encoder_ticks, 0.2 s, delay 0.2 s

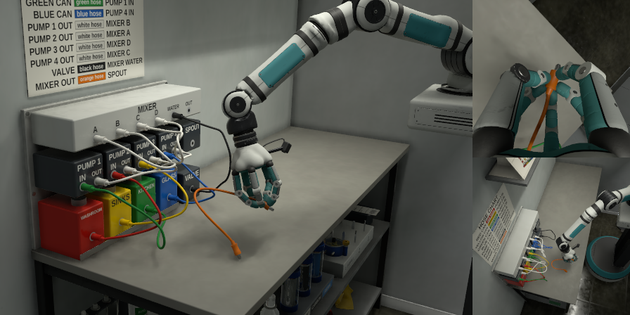R joints -46 66 65 18 63 -43, 441 497 135, -35 4 -94, 19 98 -2, 13, tips 0 -15 144, 22 -5 145, 8 12 143, -8 12 142, -14 -5 143. Torso joints 878. Base. Camera -110 1666 641, 45 -84 -29, -88 -48 3
1525,2795,2786,2258,2768,1556,13,0,-15,144,22,-5,145,8,12,143,-8,12,142,-14,-5,143,878,0,0,2048

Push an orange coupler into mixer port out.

1511,2628,3001,2093,2717,1340,0,0,-2,134,-3,0,130,-5,-5,129,1,-5,130,5,4,129,878,0,0,2048
